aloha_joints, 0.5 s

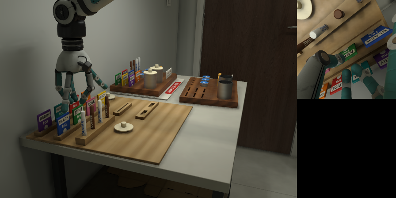R joints -2 66 52 0 62 2, 776 29 895, 0 0 -100, 100 1 0, 18, tips 0 -17 147, 110 -35 132, 10 14 147, -10 14 147, -111 -36 131. Torso joints 731. Base. Camera 292 701 1174, 33 -88 -33, -93 -36 1
[-0.040, 1.156, 0.907, -0.002, 1.077, 0.027, 0.12, 0.000, -0.017, 0.147, 0.110, -0.035, 0.132, 0.010, 0.014, 0.147, -0.010, 0.014, 0.147, -0.111, -0.036, 0.131, 0.731, 0.000, 0.000, 0.000]

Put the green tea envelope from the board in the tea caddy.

[-0.041, 1.199, 0.888, -0.003, 1.053, 0.020, 0.00, 0.000, -0.007, 0.147, 0.113, -0.036, 0.128, 0.004, 0.005, 0.147, -0.003, 0.005, 0.147, -0.113, -0.037, 0.129, 0.731, 0.000, 0.000, 0.000]
